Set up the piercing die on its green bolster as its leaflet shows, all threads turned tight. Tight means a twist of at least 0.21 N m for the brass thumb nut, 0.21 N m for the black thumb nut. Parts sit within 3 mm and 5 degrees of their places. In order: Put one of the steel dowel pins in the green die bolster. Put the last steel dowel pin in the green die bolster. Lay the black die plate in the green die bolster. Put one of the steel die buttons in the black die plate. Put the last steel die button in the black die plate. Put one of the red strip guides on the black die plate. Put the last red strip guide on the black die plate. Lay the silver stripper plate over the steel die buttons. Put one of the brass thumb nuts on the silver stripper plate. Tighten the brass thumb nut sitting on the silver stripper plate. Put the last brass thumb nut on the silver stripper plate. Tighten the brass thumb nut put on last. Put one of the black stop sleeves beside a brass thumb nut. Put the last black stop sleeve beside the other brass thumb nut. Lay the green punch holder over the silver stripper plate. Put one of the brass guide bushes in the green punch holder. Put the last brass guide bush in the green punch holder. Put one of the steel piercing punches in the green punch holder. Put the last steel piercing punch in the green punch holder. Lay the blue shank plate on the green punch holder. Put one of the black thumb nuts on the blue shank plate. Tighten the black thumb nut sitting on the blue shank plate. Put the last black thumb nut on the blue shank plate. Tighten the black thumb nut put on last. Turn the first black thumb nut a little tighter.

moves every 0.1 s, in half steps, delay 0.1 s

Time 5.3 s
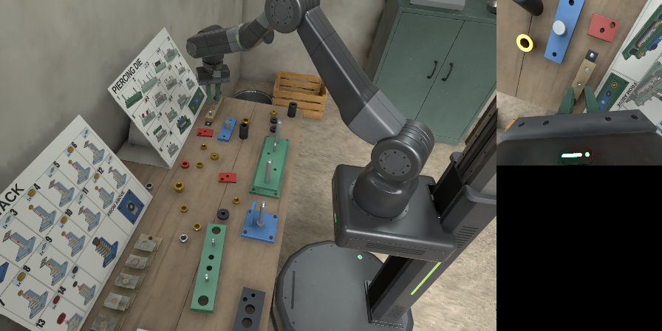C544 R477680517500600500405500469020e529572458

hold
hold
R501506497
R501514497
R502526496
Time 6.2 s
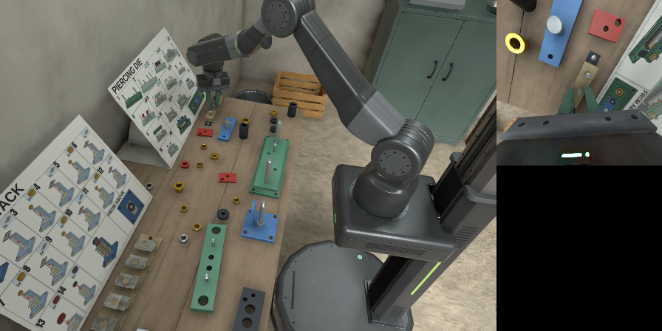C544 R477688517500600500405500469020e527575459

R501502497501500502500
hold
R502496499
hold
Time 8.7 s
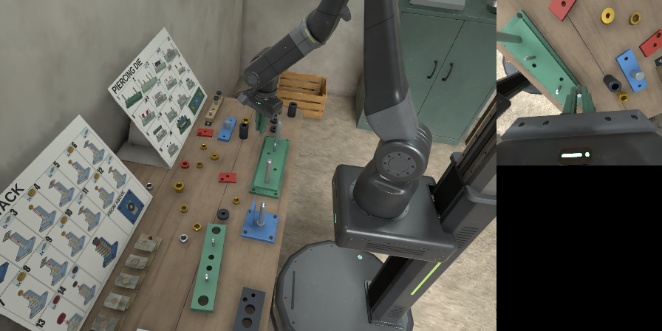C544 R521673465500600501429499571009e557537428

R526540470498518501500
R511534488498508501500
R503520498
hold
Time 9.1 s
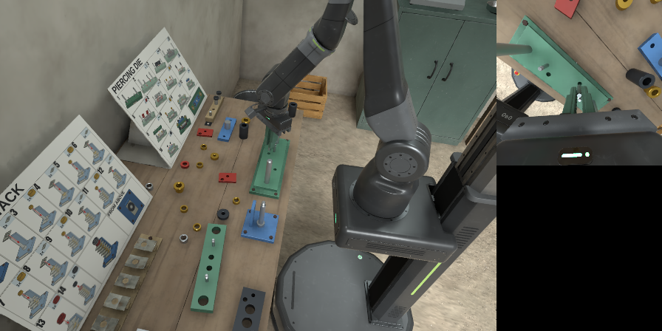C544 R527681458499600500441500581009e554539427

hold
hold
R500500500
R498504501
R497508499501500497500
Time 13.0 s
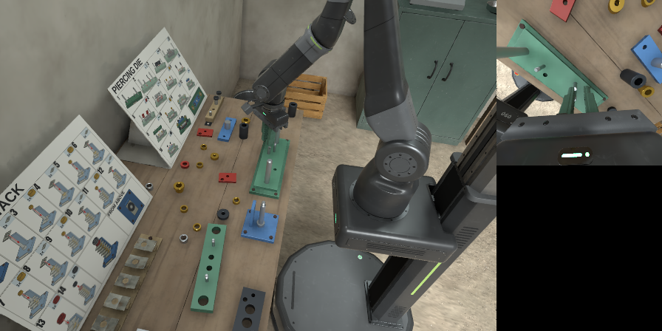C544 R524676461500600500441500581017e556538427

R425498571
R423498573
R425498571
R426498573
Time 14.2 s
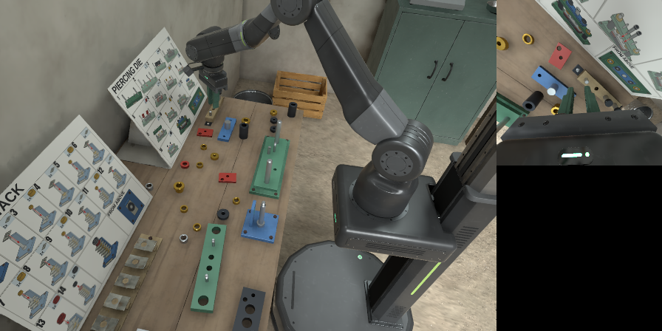C544 R478677504500600500441501581020e530566452

R498518501
R502506499501500502500
hold
hold
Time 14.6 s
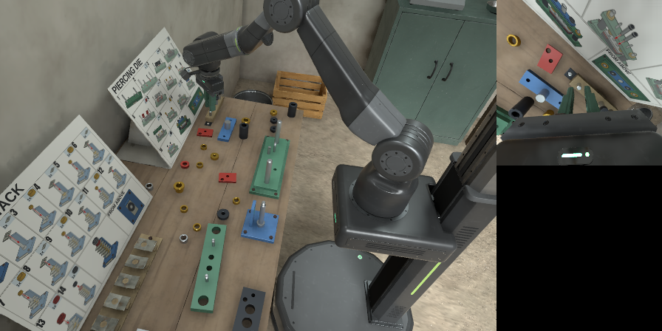C544 R475682508500600500441500581020e528570453

hold
hold
hold
R501496497
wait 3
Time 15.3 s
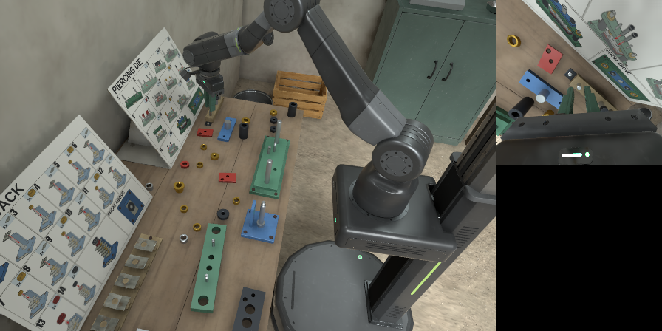C544 R475682507500600500441500581020e528569453

R501504497
R501512497
R501522497
R502526499
R502522499
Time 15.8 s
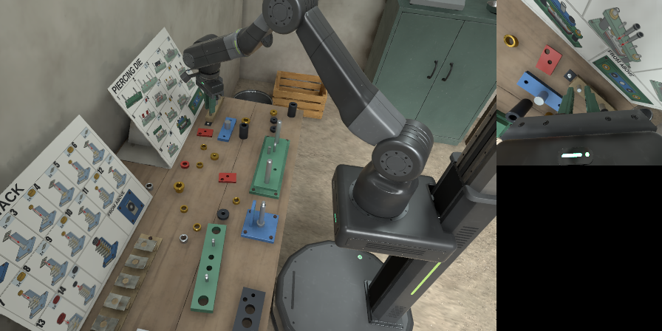C544 R475685507500600500441500581020e527571454

R502516499
hold
hold
R502498496500500500480
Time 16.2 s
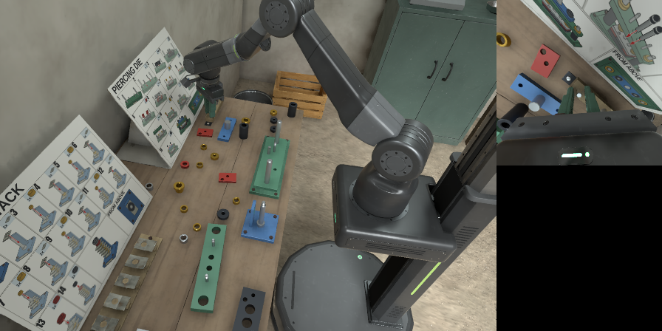C544 R475689508500600500441500581020e526573455

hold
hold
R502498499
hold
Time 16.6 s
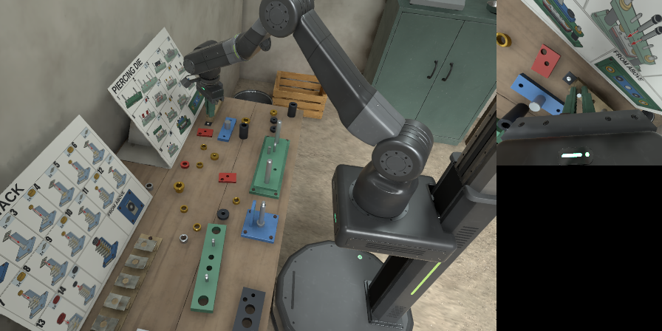C544 R475689507500600500441500581009e526573455

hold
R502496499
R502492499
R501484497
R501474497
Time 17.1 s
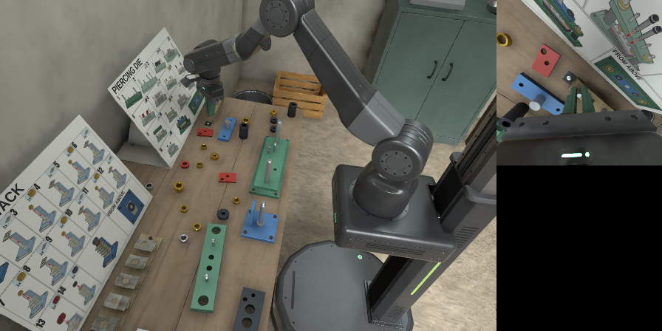C544 R475688507500600500441500581009e526573455

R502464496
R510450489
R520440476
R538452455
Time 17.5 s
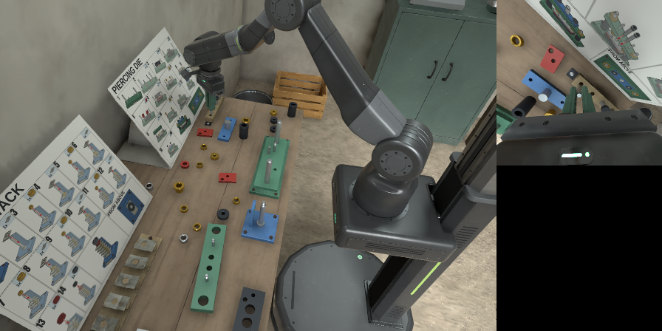C544 R476680506500600500441500581010e529568453

R552474436
R563488424
R567494419
R566496418
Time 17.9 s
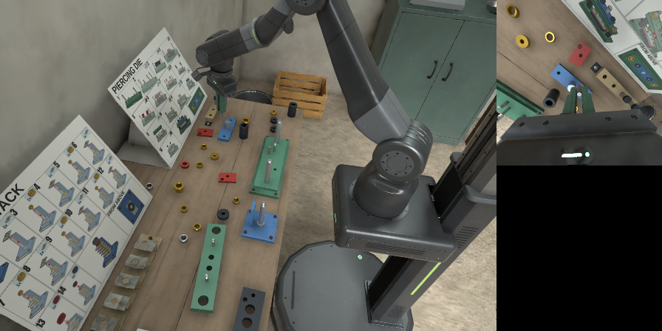C544 R487675492499600500441499581009e536556445

R567496419
R567496419
R569494418
R566494418
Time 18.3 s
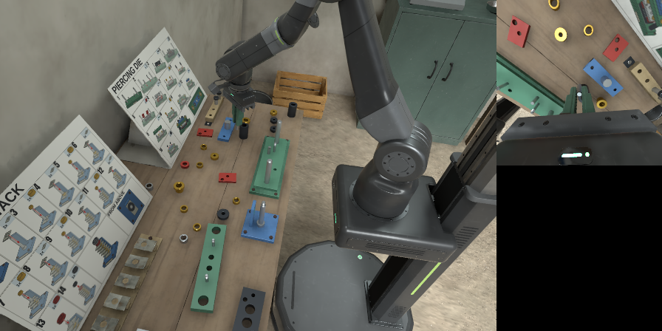C544 R502674475499600500441500581009e545546435

R567496419
R567496419
R567496419
R567496419
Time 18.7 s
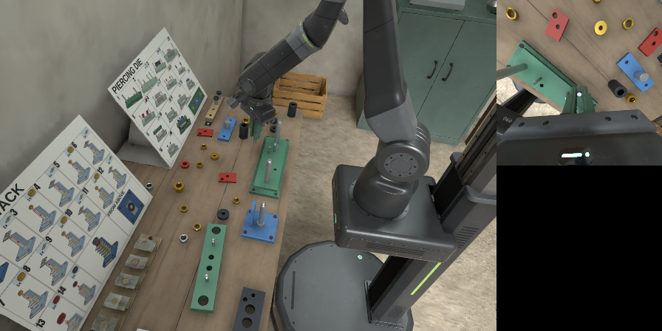C544 R516673458500600500441499581009e554538425

R566500421
R555516434
R542534450
R524540471
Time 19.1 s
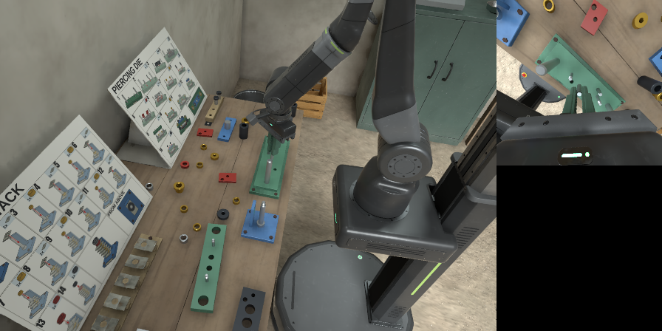C544 R529676443500600500441499581009e561534417

R511534488
R503520498
hold
hold
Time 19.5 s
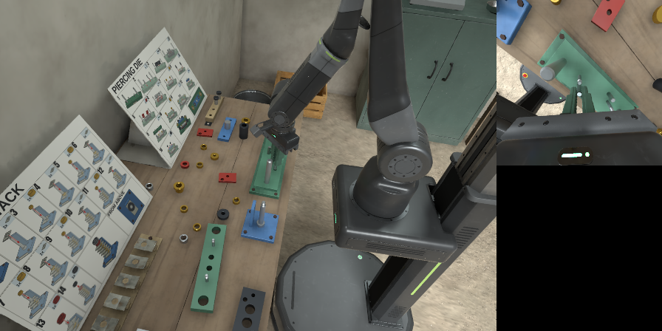C544 R531682440500600500441500581009e555536417

hold
hold
hold
R501500502
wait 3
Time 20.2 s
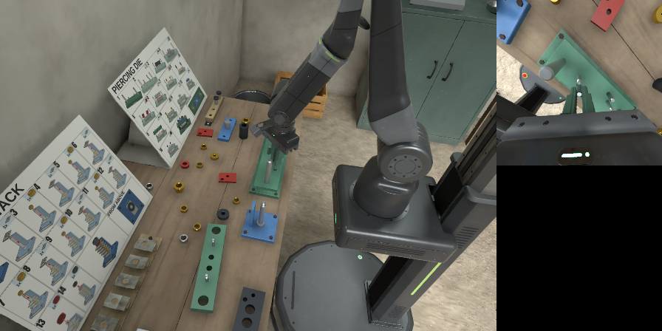C544 R531682440500600500441500581009e554537417

R500498500499500498500
R499498498498500497500
R499502498498500497500
R500506500
R502508499
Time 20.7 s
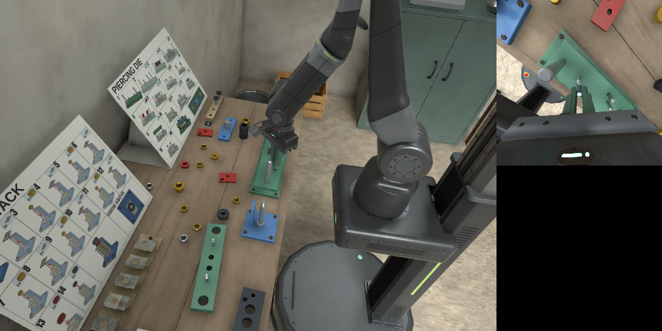C544 R530682440501600499441502581009e554537418

R502508499
R500508500
R500508500
R500508500
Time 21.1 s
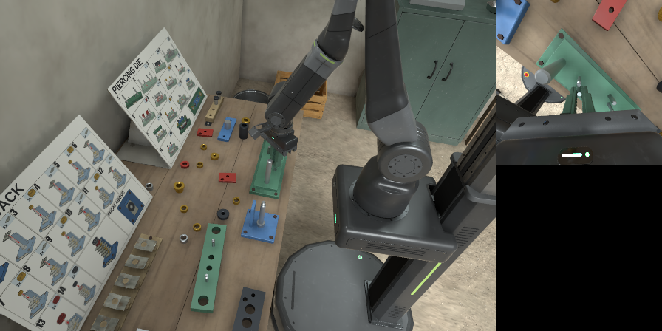C544 R530684440502600499441502581009e552538418

R500506500500500500500
hold
R500500500
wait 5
R500500500500500500510
R500500500500500500508
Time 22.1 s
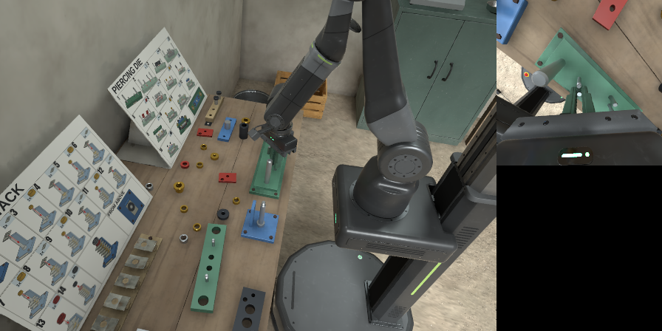C544 R530685440502600498441503581009e550539419

hold
hold
hold
hold
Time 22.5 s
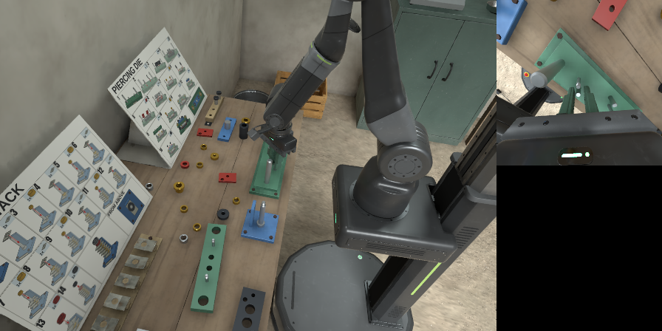C544 R530685440502600498441503581017e550539419

R502492499
R502476499
R502454496
R500428488501498502500
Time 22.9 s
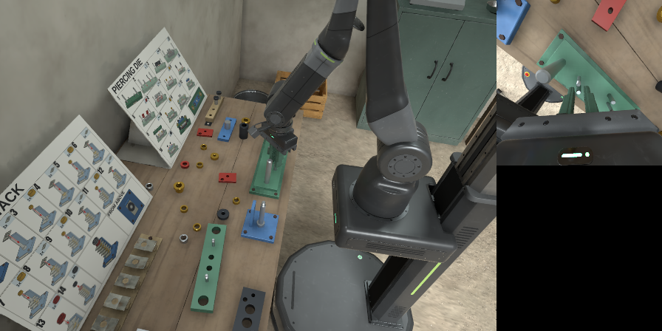C544 R530682440502600498441503581017e553538418

R497414476500496500540
R494424454500492500540
R489448431500488500540
R484474408500484500540
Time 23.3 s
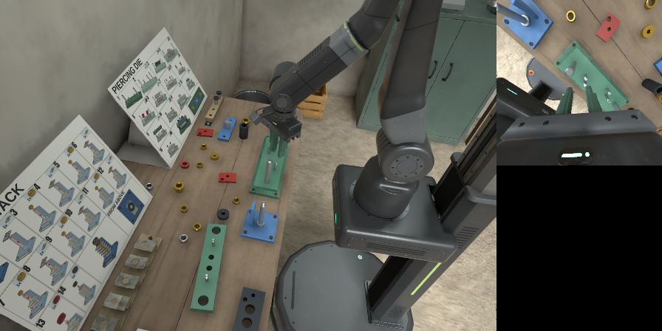C544 R529665433502600499438502578035e571530411

R480492394500480500500
R479500388500478500500
R480502387498480501500
R480502387498480501500
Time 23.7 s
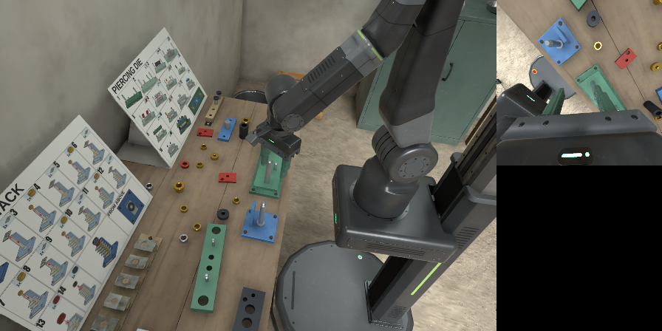C544 R525663410502600501427501568057e576528403

R480502387498480501500
R480502387498480501500
R480506390497480499500
R480516390497480499500
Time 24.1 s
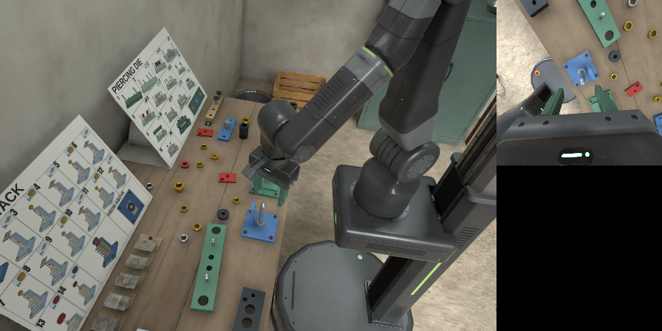C544 R521663386501600501418500557065e574529394

R481528391498480501500
R482534393498480501500
R480538394498480501500
R480540394498482501500
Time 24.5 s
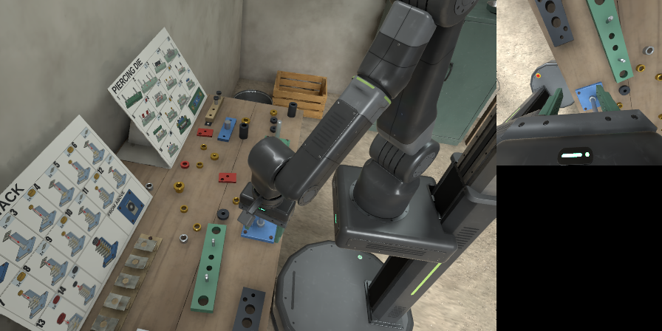C544 R517669363501600501410500544064e567534381

R480540394498482501500
R481538396498480501500
R481540399498480501500
R483544406497482499500
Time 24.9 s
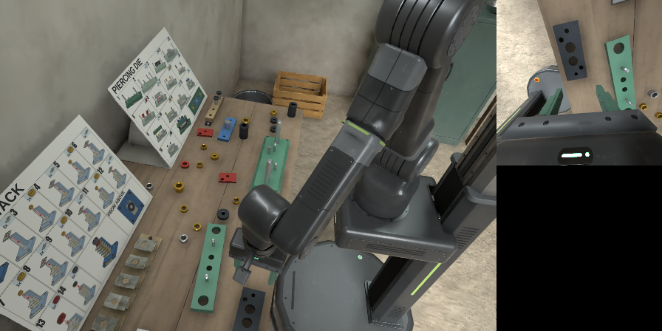C544 R512677340500600501405499530064e560541366

R486546426497486499500
R492544458498492501500
R498536485
R501518497
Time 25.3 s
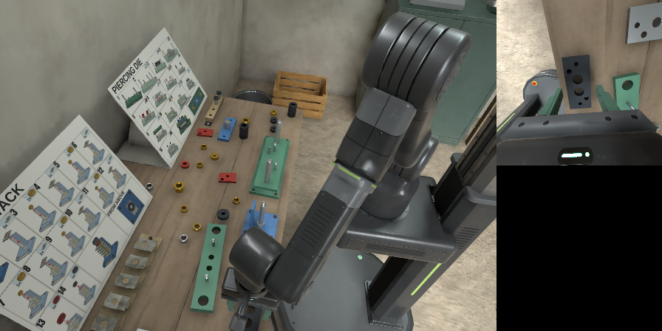C544 R510687327500600501402500522064e555550353

hold
hold
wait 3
R500498504
hold
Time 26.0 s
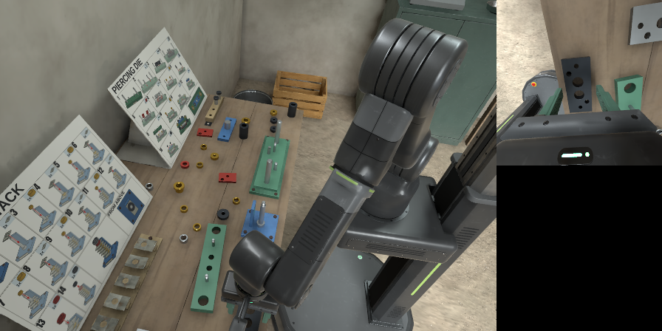C544 R510688327500600500402500522064e554552352

hold
hold
R503504501
R504512500
R504518500
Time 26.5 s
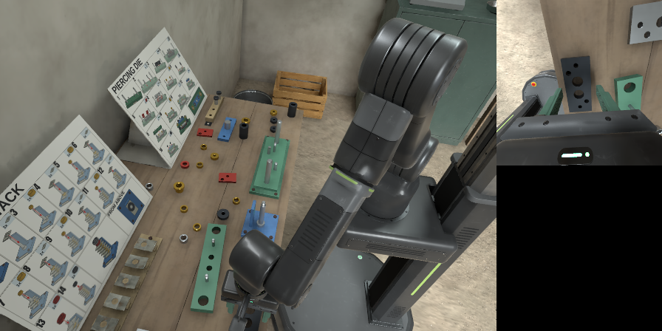C544 R510688327500600500403500522064e554552352

R503522501497500499500
R501520502
R501514502
R501506502
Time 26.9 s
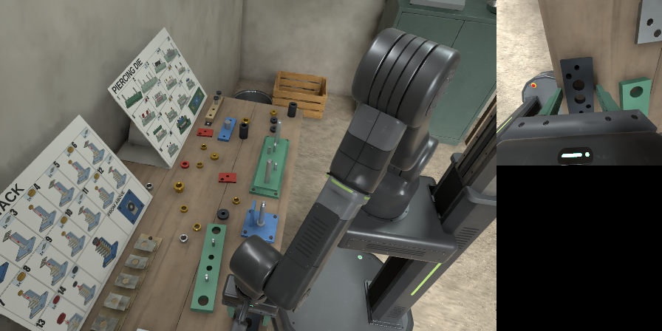C544 R510693327500600499402500522064e552555350

hold
hold
R501498502500500500479
hold
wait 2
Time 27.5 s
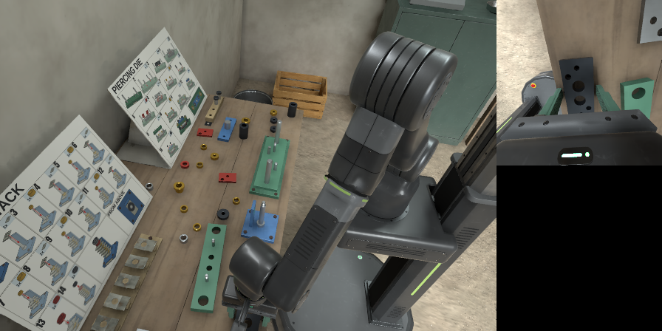C544 R510694327500600499402500522064e551555349

hold
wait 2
R502492499
R502480503
R504456521
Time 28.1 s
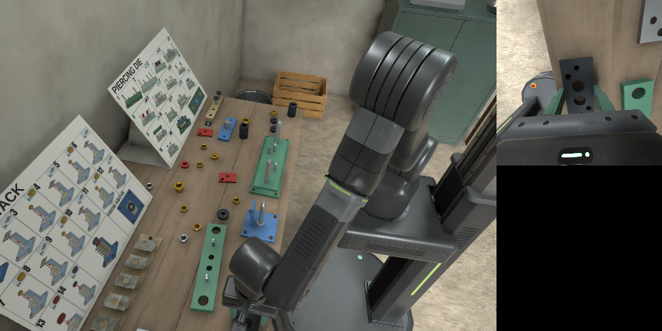C544 R510694327500600499403500522054e552555349

R507434545
R512426571
R515430587
R518436595
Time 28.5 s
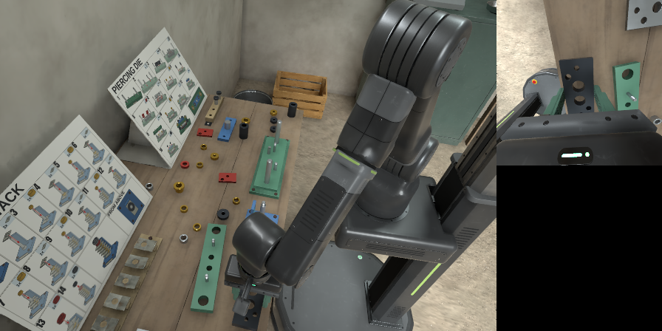C544 R511685333500600499402500522054e557546359

R516438596
R516438596
R516440596
R517452598
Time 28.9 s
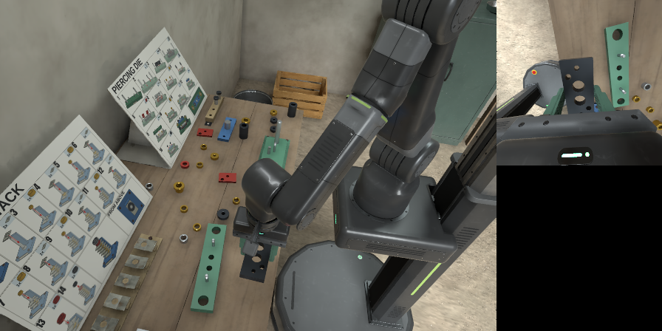C544 R515670356500600499402500522054e565536376

R516468601503498501500
R517484605
R517492610
R517496612
